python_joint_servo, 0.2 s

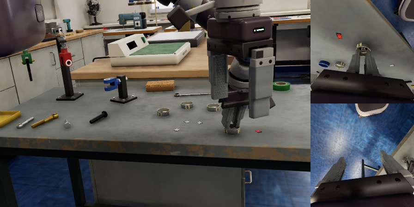R joints -2 26 41 95 0 18 2, 412 -177 181, 0 0 -100, 0 100 0, 94. L joints -23 101 -2 32 153 -59 -57, 563 74 27, 4 41 -91, -99 12 0, 17. Torso joints 853. Camera 142 -570 333, 31 90 -31, 93 -35 -8
right.servo_j([-0.036, 0.453, 0.709, 1.653, 0.002, 0.321, 0.034])
right.gripper.move(0.094)
left.servo_j([-0.396, 1.769, -0.036, 0.562, 2.662, -1.026, -1.001])
left.gripper.move(0.017)
torso.move(0.853)

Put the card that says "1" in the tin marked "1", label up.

left.servo_j([-0.397, 1.768, -0.034, 0.562, 2.661, -1.023, -0.999])
left.gripper.move(0.025)
